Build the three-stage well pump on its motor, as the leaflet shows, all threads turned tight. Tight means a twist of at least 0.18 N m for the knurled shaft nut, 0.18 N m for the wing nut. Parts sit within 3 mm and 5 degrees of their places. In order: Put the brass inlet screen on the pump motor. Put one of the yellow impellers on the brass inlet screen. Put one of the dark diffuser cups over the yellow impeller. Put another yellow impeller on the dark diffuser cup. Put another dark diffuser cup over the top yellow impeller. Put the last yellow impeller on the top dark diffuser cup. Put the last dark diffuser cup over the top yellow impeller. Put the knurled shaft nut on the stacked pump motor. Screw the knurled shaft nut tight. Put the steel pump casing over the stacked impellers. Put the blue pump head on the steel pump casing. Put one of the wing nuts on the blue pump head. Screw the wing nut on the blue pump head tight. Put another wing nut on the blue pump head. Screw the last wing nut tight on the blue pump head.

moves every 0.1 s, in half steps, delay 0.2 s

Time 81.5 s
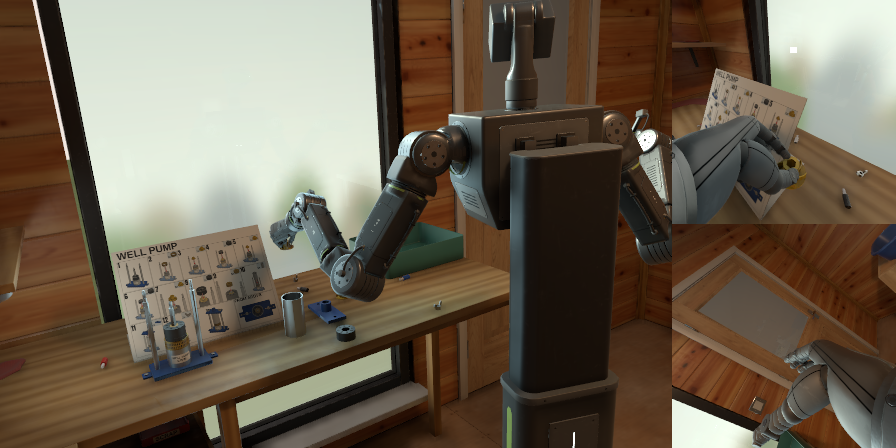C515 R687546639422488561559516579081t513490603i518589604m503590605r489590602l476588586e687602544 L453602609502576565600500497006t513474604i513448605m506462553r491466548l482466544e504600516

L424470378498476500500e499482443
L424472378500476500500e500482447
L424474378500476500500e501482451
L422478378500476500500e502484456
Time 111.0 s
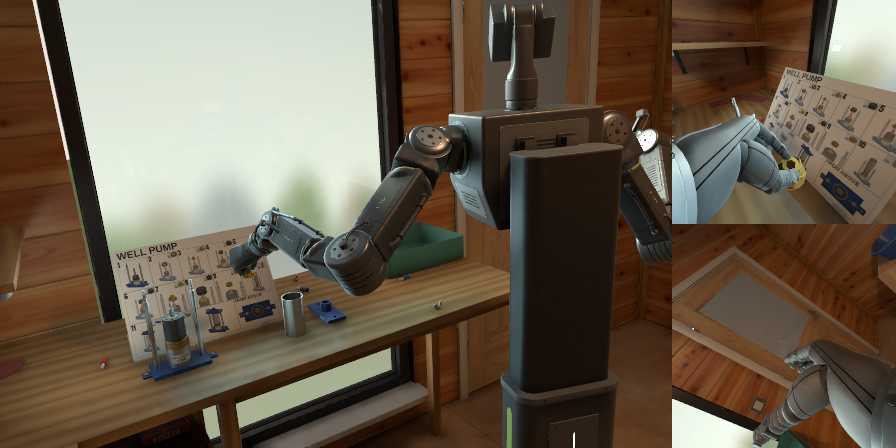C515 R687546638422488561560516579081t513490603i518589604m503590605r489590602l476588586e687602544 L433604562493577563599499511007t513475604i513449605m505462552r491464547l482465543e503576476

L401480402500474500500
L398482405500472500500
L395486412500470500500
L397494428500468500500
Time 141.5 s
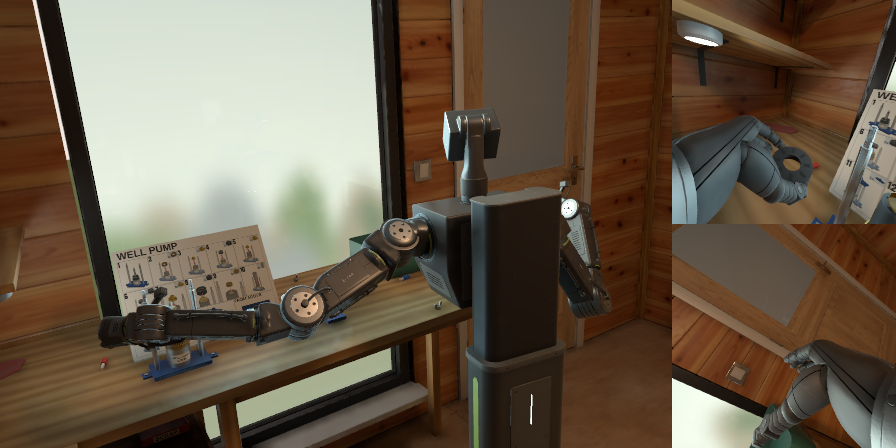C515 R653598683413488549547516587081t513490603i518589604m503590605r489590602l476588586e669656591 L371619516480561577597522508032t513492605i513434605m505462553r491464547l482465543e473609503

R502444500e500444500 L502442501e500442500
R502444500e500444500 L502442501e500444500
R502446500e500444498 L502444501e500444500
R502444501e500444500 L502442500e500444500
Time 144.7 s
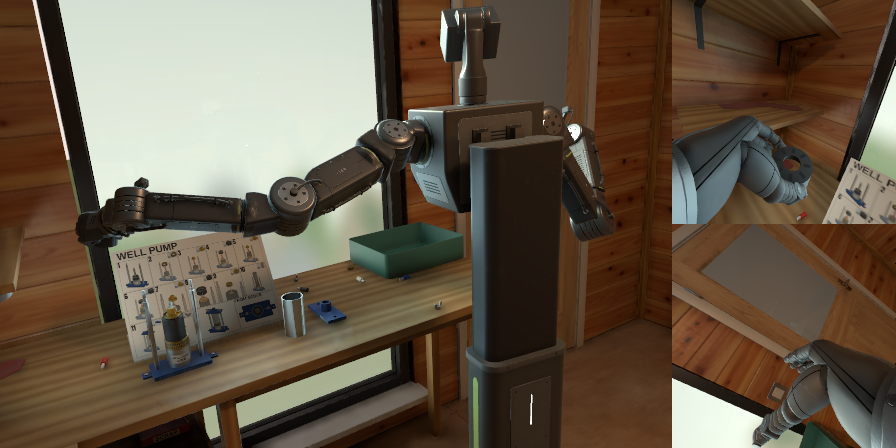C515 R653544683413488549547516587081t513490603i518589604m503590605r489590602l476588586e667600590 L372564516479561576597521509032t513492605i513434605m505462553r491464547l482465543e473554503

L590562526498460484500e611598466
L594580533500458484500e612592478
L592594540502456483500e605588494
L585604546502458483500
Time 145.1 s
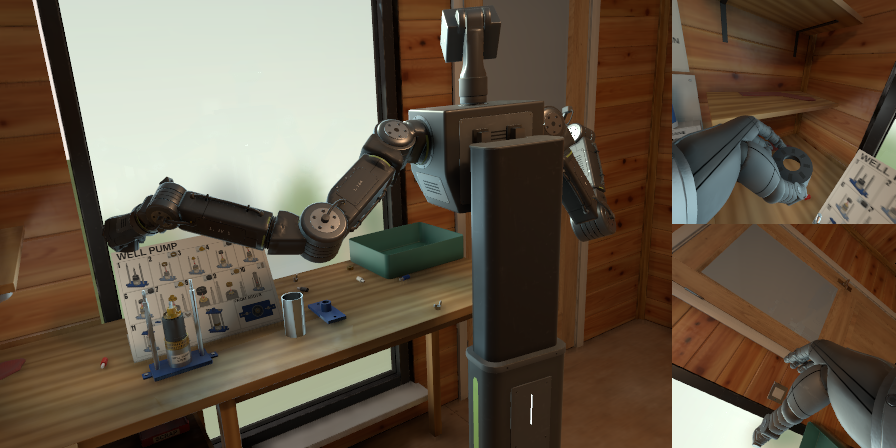C515 R653543683414488549547516587081t513490603i518589604m503590605r489590602l476588586e668600590 L385572519468565569594513531032t513492605i513434605m505462553r491464547l482465543e492570495

L570612553502460483500
L555616559503464485500
L531610565504472489500
L509600566504480491500
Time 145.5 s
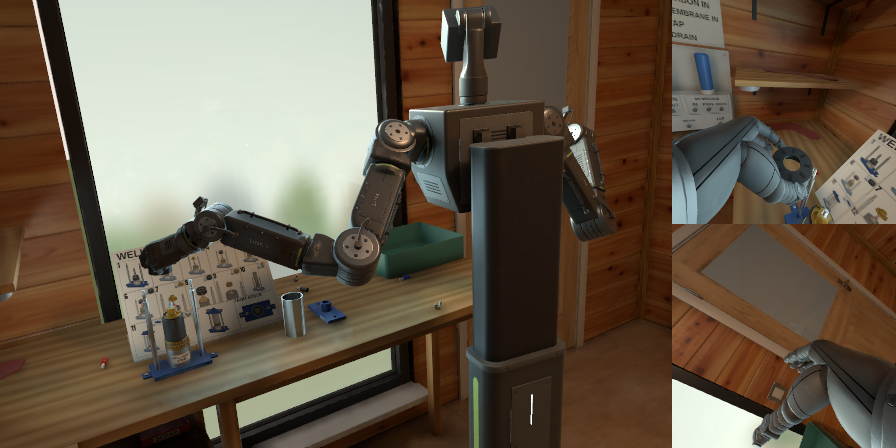C515 R653544683414488549547516587081t513490603i518589604m503590605r489590602l476588586e668600590 L396587525460567562586505550032t513492605i513434605m505462553r491464547l482465543e504580496

L493578557503488493500
L485554542
L487530526
hold
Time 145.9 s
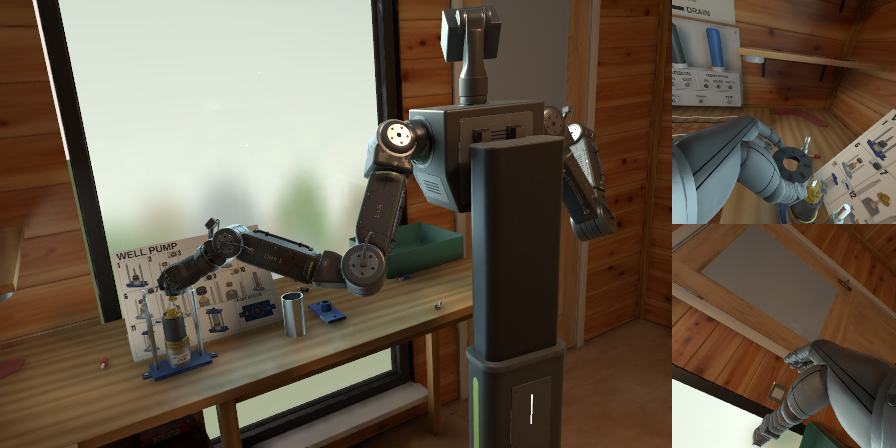C515 R653544683414488549547516587081t513490603i518589604m503590605r489590602l476588586e668600590 L397604536456568559580500560032t513492605i513434605m505462553r491464547l482465543e507593508

hold
hold
hold
hold
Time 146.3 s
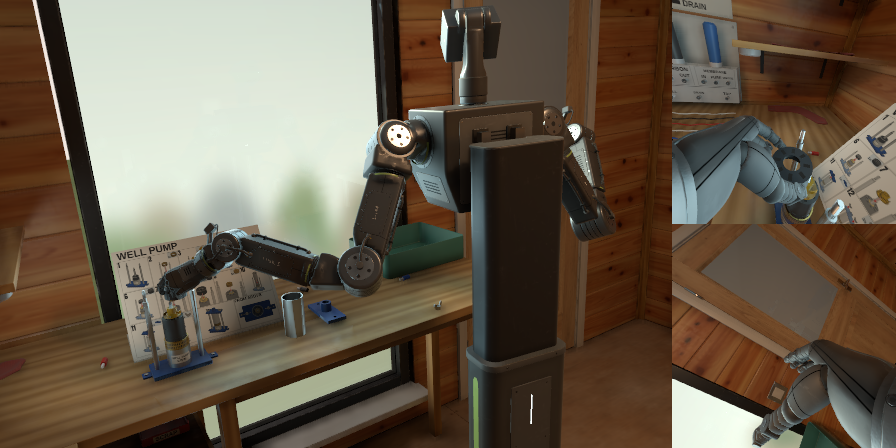C515 R653544683413488549547516587081t513490603i518589604m503590605r489590602l476588586e668600590 L396605537456568559580500560032t513492605i513434605m505462553r491464547l482465543e506593509

hold
hold
L500500498
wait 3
L490502511
L481506523
L471512534
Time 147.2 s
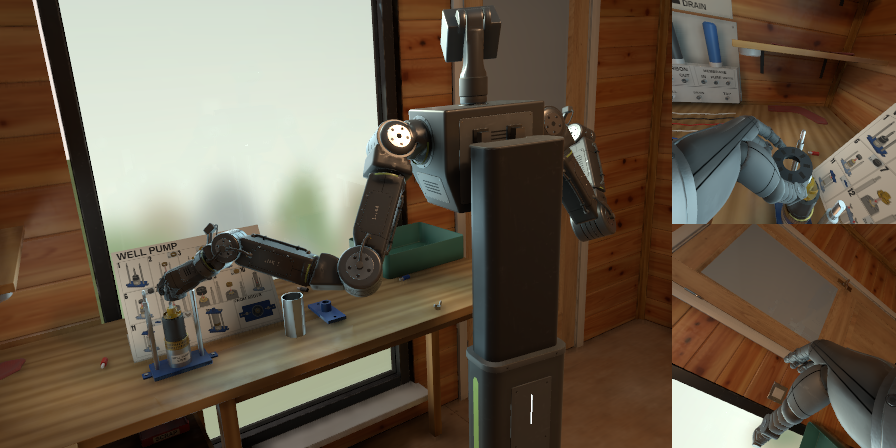C515 R653544683414488549547516587081t513490603i518589604m503590605r489590602l476588586e668600590 L396605537456568559580500560032t513492605i513434605m505462553r491464547l482465543e506593509

L468518538
L471530534
L479542525
L489552515
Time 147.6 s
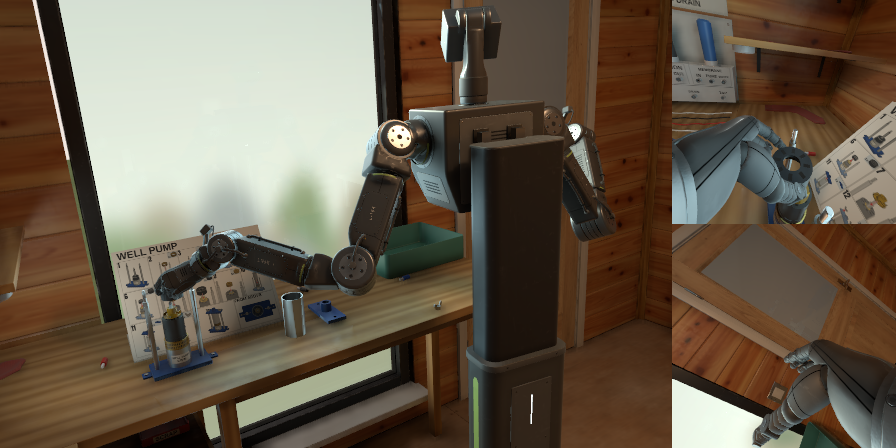C515 R653544683413488549547516587081t513490603i518589604m503590605r489590602l476588586e668600590 L392608542456568559580500560032t513492605i513434605m505462553r491464547l482465543e501594514

L496556507e503510514
L500550502e504508509
L502538500e503506505
L501528498e503504505
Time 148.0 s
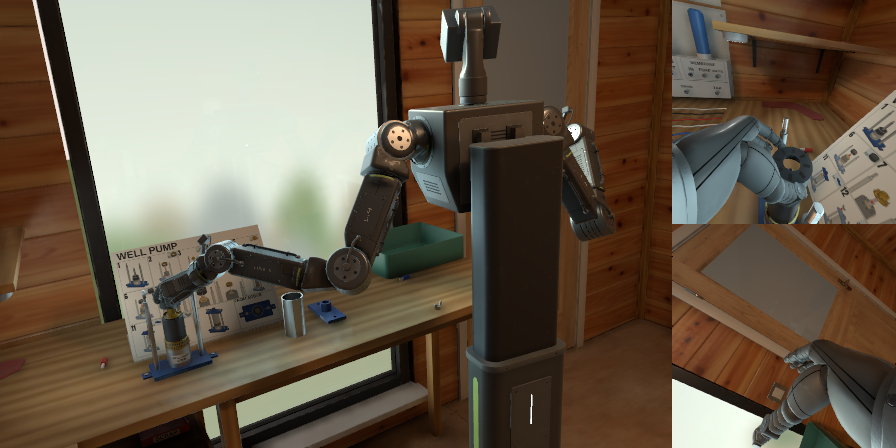C515 R653544683413488549547516587081t513490603i518589604m503590605r489590602l476588586e668600590 L389616545456568559580500560032t513492605i513434605m505462553r491464547l482465543e501596517

L502522500e503504505
L500514500500498500500e501502504
hold
hold
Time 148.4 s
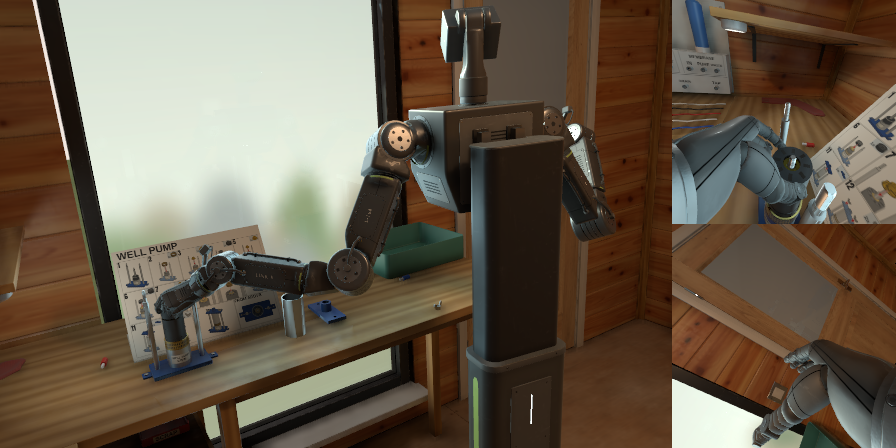C515 R653543683413488549547516587081t513490603i518589604m503590605r489590602l476588586e668600590 L389621545456568559580500560032t513492605i513434605m505462553r491464547l482465543e501596517

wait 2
Lt500493500i500506500
Lt499500500i499500500
Lt500501500i500499500
Lt500502500i500499500
Lt500502500i500498500
Lt500503500i500497500
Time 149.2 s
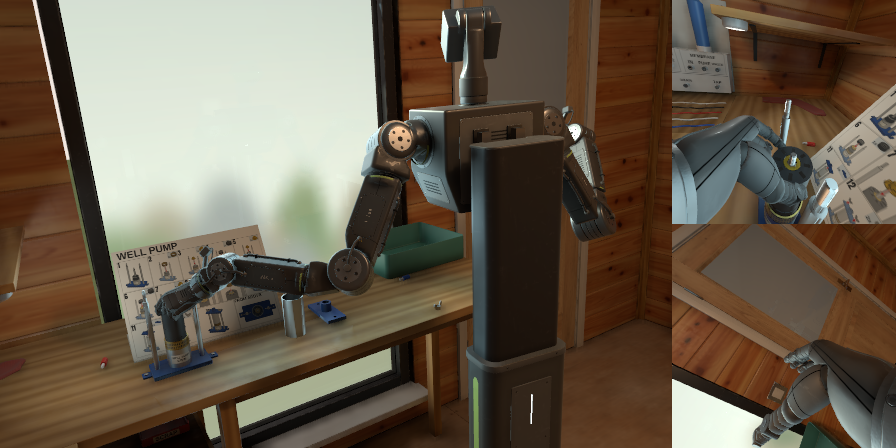C515 R653544683414488549547516587081t513490603i518589604m503590605r489590602l476588586e668600590 L389622545456568558579500561034t513494605i513432605m505462553r491464547l482465543e501596518

Lt500504500i500494500m500501503r500500501l500500502
Lt500502500m500500505r500502505l500501503
Lt499500500m500500505r500501504l501502505
Lt500499500m500500505l500501503
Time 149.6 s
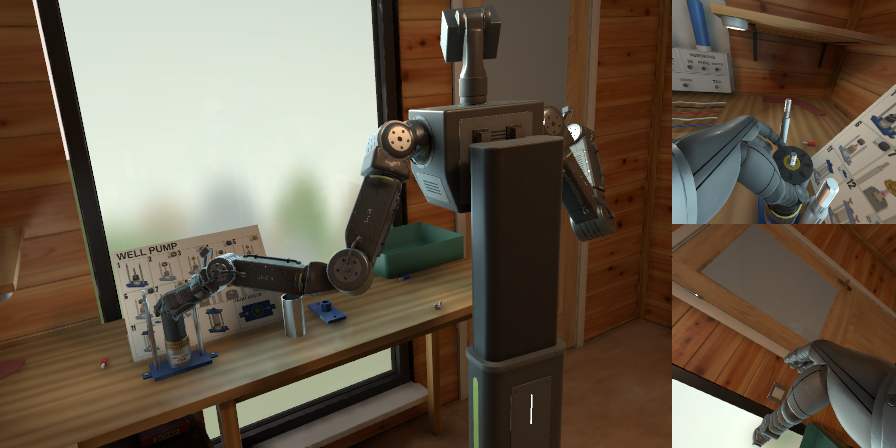C515 R653544683414488549547516587081t513490603i518589604m503590605r489590602l476588586e668600590 L389622545456568558579500561039t513497605i513428605m505463554r491464548l482465543e501596518

L506494492m500501504r501502503
L517482477m500501504r500502503l500500501
L528468463t500496500i500505500r500501504l501501503
L539456448
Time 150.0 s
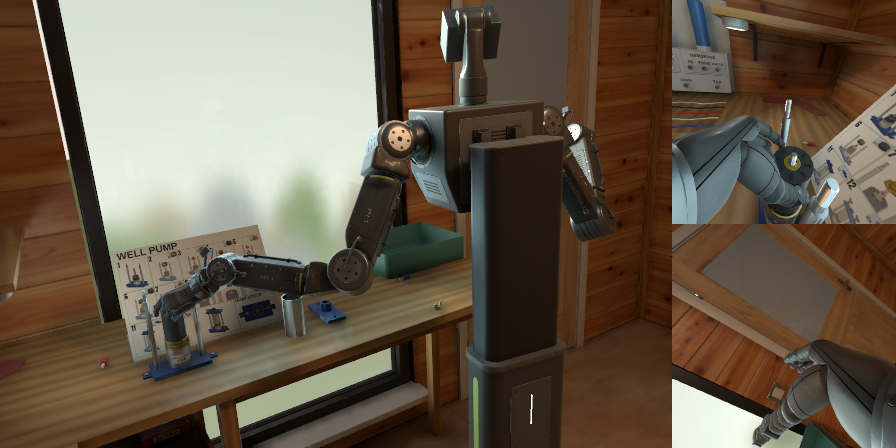C515 R653544683413488549547516587081t513490603i518589604m503590605r489590602l476588586e668600590 L390621544456568558579500561039t513496605i513426605m505463561r492467553l482467547e502596517

L549440456500504500500t500496500i500505500
L562424475498508500500t500496500i500504500
L572416510498516500500
L579420547498524499500t500497500
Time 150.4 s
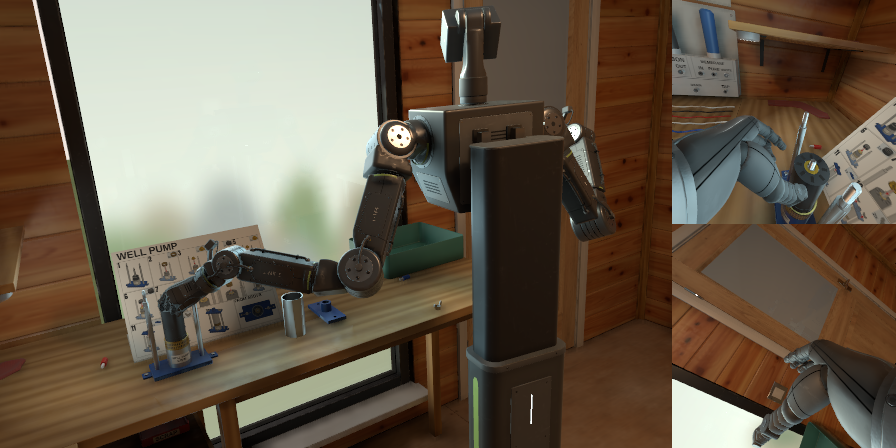C515 R653543683414488549547516587081t513490603i518589604m503590605r489590602l476588586e668600590 L397612537457568559580500560032t513492605i513431605m505464562r491467556l482468550e508594509

L582432579498530499500t500498500i500504500e529482466
L583446602498532499500t500492499i500509499m500500498r500499498l500499499e521488477
L582458612498534499500t500499500i500501500m500500501r500499500l500499500
L582470621498534499500i500497500m500500501
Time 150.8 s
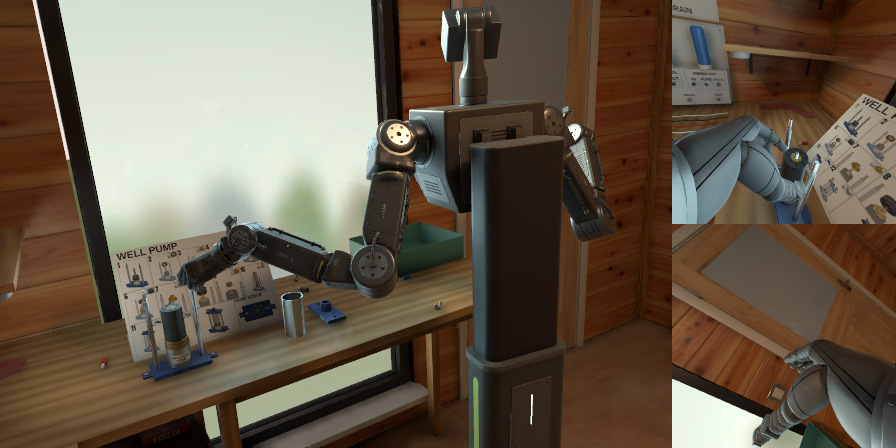C515 R653543683414488549547516587081t513490603i518589604m503590605r489590602l476588586e668600590 L409601545464569562587501550028t513489605i513434605m505464562r491467556l482468550e513592504

L578478623497534497500r500500501l500500501
L577486626497534497500
L575492628498536499500
L573498629498536499500e478508521
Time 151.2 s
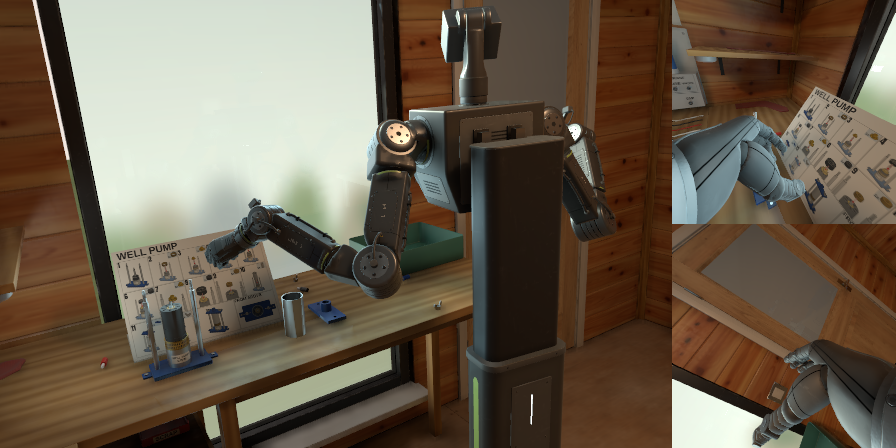C515 R653544683414488549547516587081t513490603i518589604m503590605r489590602l476588586e668600590 L424596567478571566595501532027t513488605i513434605m505464563r492466556l482467550e514592504

L574504631498536499500e473510527
L571508629498534499500e468512532
L571514629498534499500e466516541
L571516629498532500500e464518547
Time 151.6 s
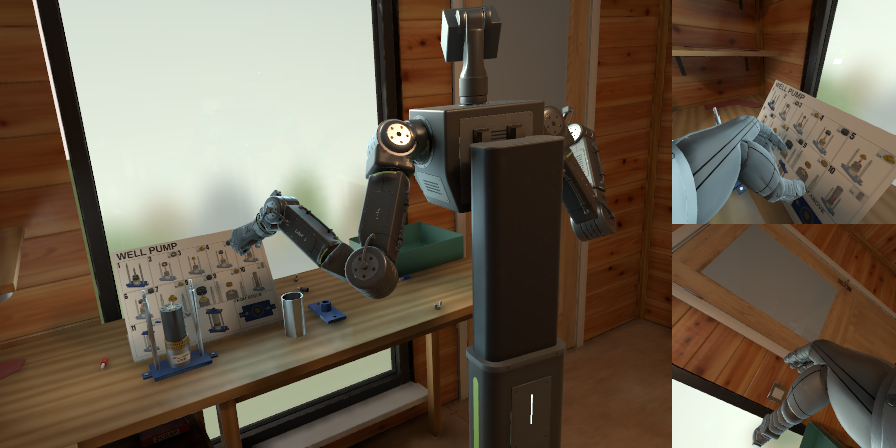C515 R653544683414488549547516587081t513490603i518589604m503590605r489590602l476588586e668600590 L435596585489573568599500515028t513489605i513433605m505464563r492466556l482467550e512594507

L569520630498532499500e463520554
L569524630498532499500
L569528630498532500500
L569534628498532500500
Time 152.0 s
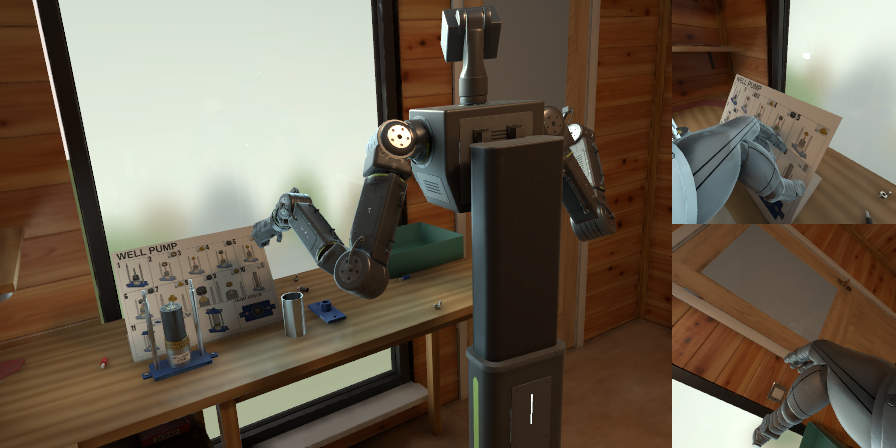C515 R653544683414488549547516587081t513490603i518589604m503590605r489590602l476588586e668600590 L446599606501574568600500498028t513489605i513433605m505464563r492466556l482467550e507597514

L567538628498532500500
L566542626498532500500
L566544626498530500500
L566548624498530500500
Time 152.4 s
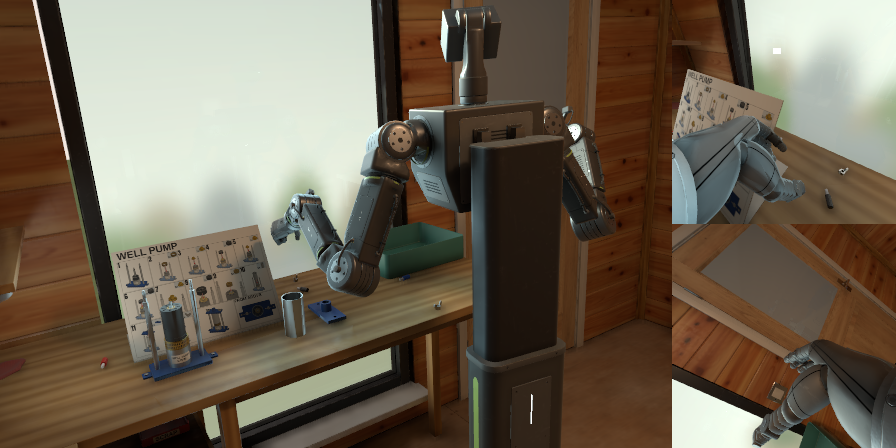C515 R653544683414488549547516587081t513490603i518589604m503590605r489590602l476588586e668600590 L458605626513575565598500481028t513489605i513433605m505464563r492466556l482467550e502600526

L566552622498530500500
L565556620498528500500
L565560618499528502500e498508589
L563564619499526502500e501504590
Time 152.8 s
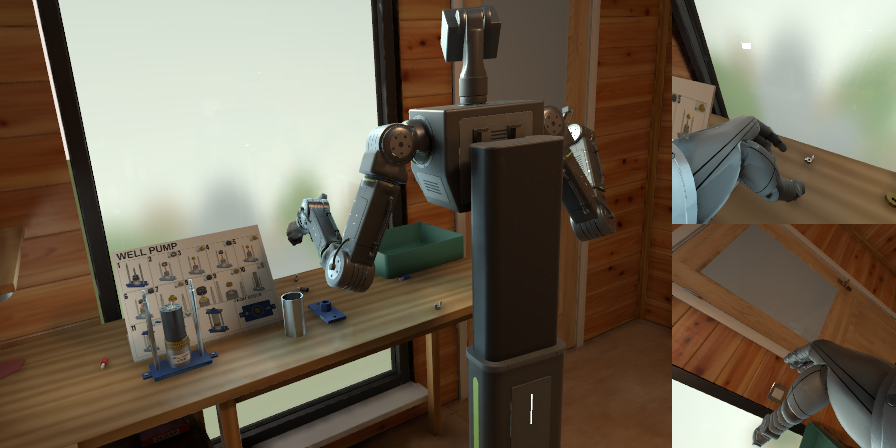C515 R653544684414488549547516587081t513490603i518589604m503590605r489590602l476588586e668600590 L468613646523576561594500465028t513489605i513433605m505464563r492466556l482467550e501603540

L562568615499526502500
L561574613499524502500
L560580609499522502500
L559584605499520502500
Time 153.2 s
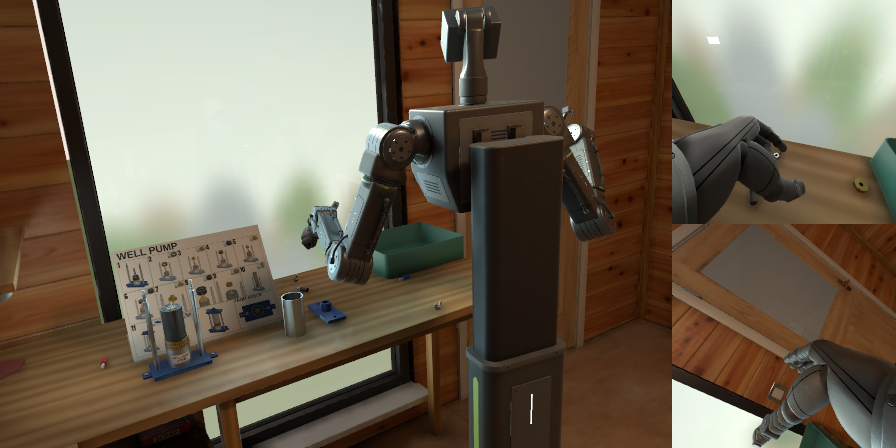C515 R653544684414488549547516587081t513490603i518589604m503590605r489590602l476588586e668600590 L479624665531577556588500452028t513489605i513433605m505464563r492466556l482467550e501605554

L558586597499518502500
L553588586499516502500e515480589
L545580568e506476577
L532566548500506500500e506478560
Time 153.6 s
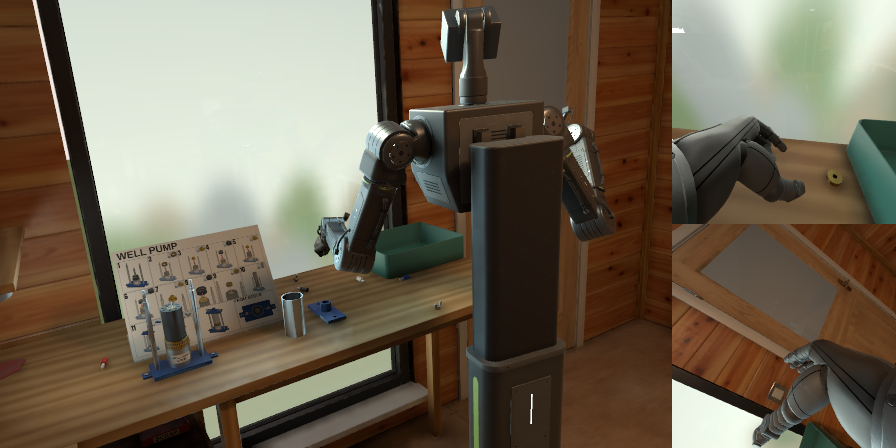C515 R653544684414488549547516587081t513490603i518589604m503590605r489590602l476588586e668600590 L490640684537578551581500441028t513489605i513433605m505463563r492466556l482467550e505603573

L519544528
L509524512
L503510503
hold
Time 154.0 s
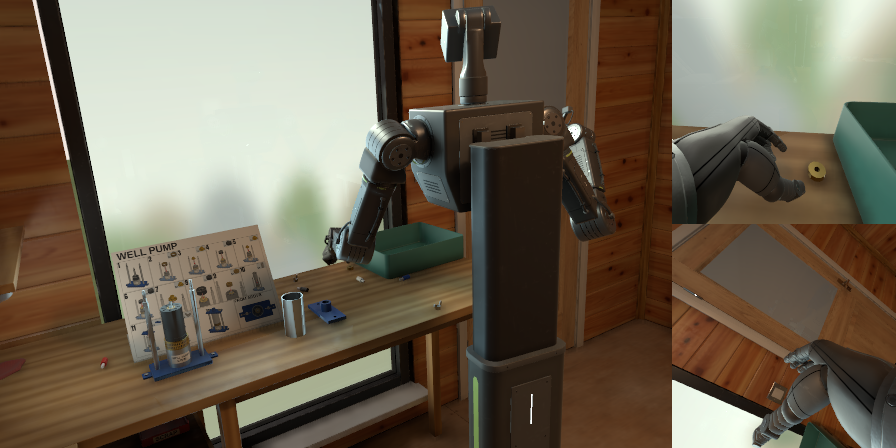C515 R653544684414488549547516587081t513490603i518589604m503590605r489590602l476588586e667600590 L494649690539578550579500439028t513489605i513433605m505463563r492466556l482467550e506600581

hold
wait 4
L497498497
hold
hold
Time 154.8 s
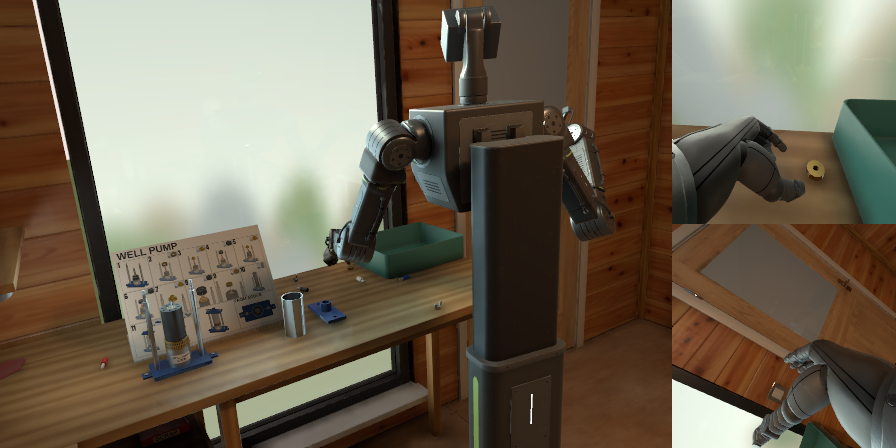C515 R653544684414488549547516587081t513490603i518589604m503590605r489590602l476588586e667600590 L494649691538578550579500439028t513489605i513433605m505464563r492466556l482467550e506600581

hold
hold
L507504504
L515510513
L524520523
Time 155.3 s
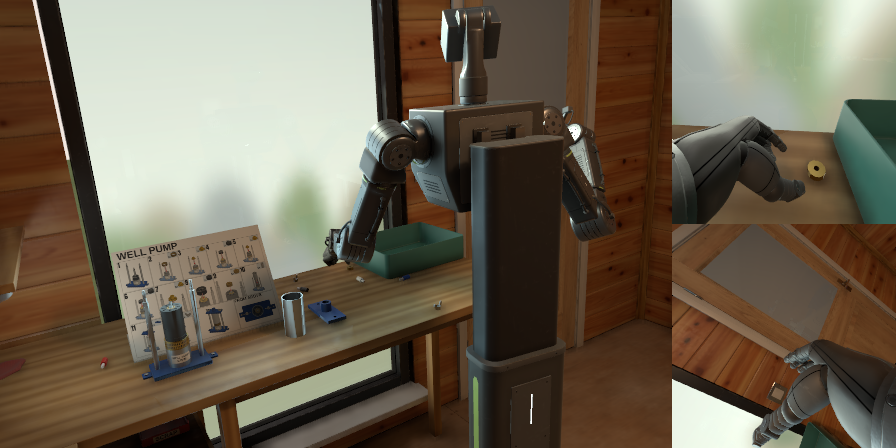C515 R653544684414488549547516587081t513490603i518589604m503590605r489590602l476588586e667600590 L494649691538578550579500439028t513489605i513433605m505464563r492466556l482467550e506600581

R500498498 L527528529
L526530531
L522528526
L517524519
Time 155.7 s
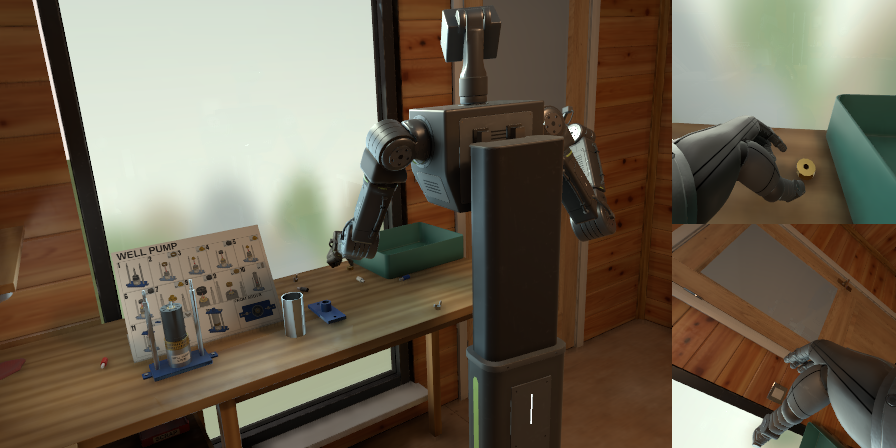C515 R653544684414488549547516587081t513490603i518589604m503590605r489590602l476588586e668600590 L498654695539578550579500439028t513489605i513433605m505463563r492466556l482467550e510598588

L513520513
L508514506
hold
hold
